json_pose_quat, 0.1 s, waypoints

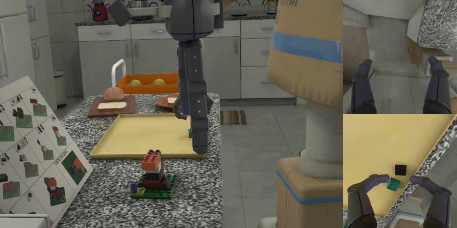R 240 -553 47, 0 0 -100, -96 -27 0, 41, tips 0 -29 130, 0 29 131. L 334 424 324, 0 0 -100, 0 -100 0, 126, tips 0 75 146, 0 -74 147. Base. Camera 383 944 473, -5 -96 -26, -100 6 -4
{"right": {"position": [0.240, -0.553, 0.047], "rotation": [0.001, -0.797, 0.604, 0.001], "gripper": 0.041, "thumb": [0.000, -0.029, 0.130], "index": [0.000, 0.029, 0.131]}, "left": {"position": [0.334, 0.424, 0.324], "rotation": [0.001, 1.000, 0.000, -0.001], "gripper": 0.126, "thumb": [0.000, 0.075, 0.146], "index": [0.000, -0.074, 0.147]}, "base": [0.000, 0.000, 0.000]}

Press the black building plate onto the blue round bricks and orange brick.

{"right": {"position": [0.239, -0.558, 0.035], "rotation": [0.000, -0.798, 0.602, 0.000], "gripper": 0.042, "thumb": [0.000, -0.030, 0.130]}, "base": [0.000, 0.001, 0.000]}
